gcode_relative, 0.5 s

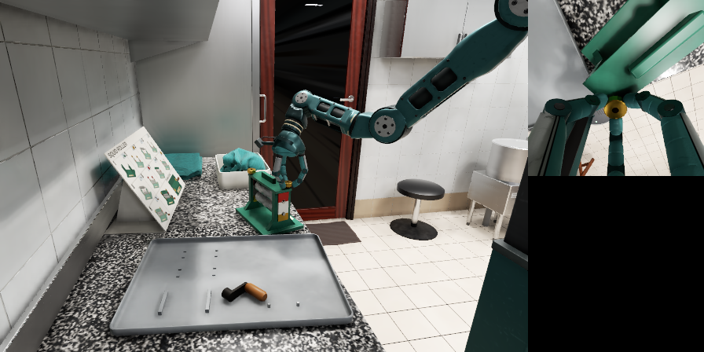R 420 365 1006, 0 -1 -100, 56 -83 1, 24, tips 0 -21 152, 17 10 152, -18 10 152. Base. Camera -486 631 1358, 92 -20 -33, -21 -98 1

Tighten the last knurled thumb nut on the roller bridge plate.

G91 G1 X0.2 Y0.8 Z0.4 A0.2 B0.3 C-56.5 S8.8
M100 (thumb) 0.0 3.1 -1.7
M100 (index) -5.1 -3.1 -3.0
M100 (middle) 5.2 -3.1 -3.8
